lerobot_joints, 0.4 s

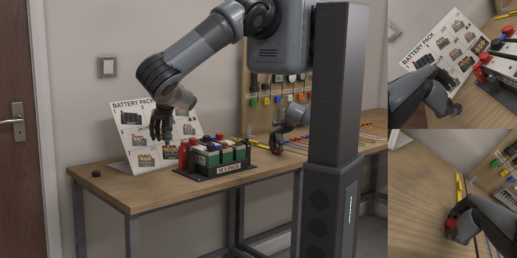R joints -7 80 -67 101 -27 -42 138, 303 -445 16, -1 -1 -100, 83 -55 0, 25, tips 16 25 123, 25 67 125, 6 67 124, -14 61 121. L joints 26 56 -67 117 15 -47 52, 480 100 155, 2 0 -100, -87 50 -1, 45, tips 17 -16 124, 26 -77 125, 6 -78 124, -15 -77 121. Torso joints 839. Base. Camera -563 1270 538, 60 -77 -22, -79 -61 0
{"right_j1.pos": -7.3, "right_j2.pos": 79.8, "right_j3.pos": -67.4, "right_j4.pos": 100.5, "right_j5.pos": -26.8, "right_j6.pos": -41.6, "right_j7.pos": 138.2, "right_grip.pos": 26, "right_thumb_x.pos": 16.5, "right_thumb_y.pos": 25.4, "right_thumb_z.pos": 123.1, "right_index_x.pos": 25.3, "right_index_y.pos": 66.5, "right_index_z.pos": 124.6, "right_middle_x.pos": 5.6, "right_middle_y.pos": 67.4, "right_middle_z.pos": 124.1, "right_ring_x.pos": -13.9, "right_ring_y.pos": 61.4, "right_ring_z.pos": 120.6, "left_j1.pos": 25.6, "left_j2.pos": 56.4, "left_j3.pos": -66.7, "left_j4.pos": 117.2, "left_j5.pos": 15.1, "left_j6.pos": -47.0, "left_j7.pos": 51.7, "left_grip.pos": 47, "left_thumb_x.pos": 16.7, "left_thumb_y.pos": -16.2, "left_thumb_z.pos": 123.8, "left_index_x.pos": 26.3, "left_index_y.pos": -77.3, "left_index_z.pos": 125.1, "left_middle_x.pos": 5.6, "left_middle_y.pos": -77.6, "left_middle_z.pos": 124.5, "left_ring_x.pos": -15.3, "left_ring_y.pos": -77.3, "left_ring_z.pos": 121.2, "t1.pos": 838.9, "forward.pos": 0.0, "left.pos": 0.0, "turn_left.pos": 0.0}

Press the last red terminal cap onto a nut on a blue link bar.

{"right_j1.pos": -6.6, "right_j2.pos": 88.8, "right_j3.pos": -68.3, "right_j4.pos": 110.6, "right_j5.pos": -24.7, "right_j6.pos": -43.0, "right_j7.pos": 138.0, "right_grip.pos": 10, "right_thumb_x.pos": 17.6, "right_thumb_y.pos": 34.3, "right_thumb_z.pos": 121.4, "right_index_x.pos": 24.8, "right_index_y.pos": 60.0, "right_index_z.pos": 122.8, "right_middle_x.pos": 5.6, "right_middle_y.pos": 64.0, "right_middle_z.pos": 123.2, "right_ring_x.pos": -13.9, "right_ring_y.pos": 60.5, "right_ring_z.pos": 120.6, "left_j1.pos": 25.5, "left_j2.pos": 56.3, "left_j3.pos": -66.7, "left_j4.pos": 117.0, "left_j5.pos": 15.0, "left_j6.pos": -46.8, "left_j7.pos": 51.7, "left_grip.pos": 46, "left_thumb_x.pos": 16.7, "left_thumb_y.pos": -15.9, "left_thumb_z.pos": 123.8, "left_index_x.pos": 26.5, "left_index_y.pos": -77.5, "left_index_z.pos": 124.6, "left_middle_x.pos": 5.6, "left_middle_y.pos": -78.1, "left_middle_z.pos": 124.2, "left_ring_x.pos": -14.9, "left_ring_y.pos": -77.4, "left_ring_z.pos": 121.2, "t1.pos": 840.2, "forward.pos": 0.0, "left.pos": 0.0, "turn_left.pos": 0.0}
